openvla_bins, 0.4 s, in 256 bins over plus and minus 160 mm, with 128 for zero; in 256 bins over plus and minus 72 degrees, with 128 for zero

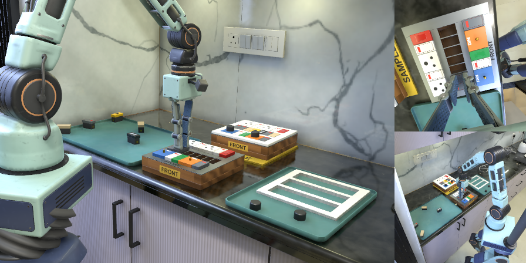R -43 25 1153, -3 96 28, -61 20 -76, 14. Base. Camera 421, 3 -96 -28

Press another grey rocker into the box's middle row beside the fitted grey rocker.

128 135 130 128 128 128 26 128 128 128
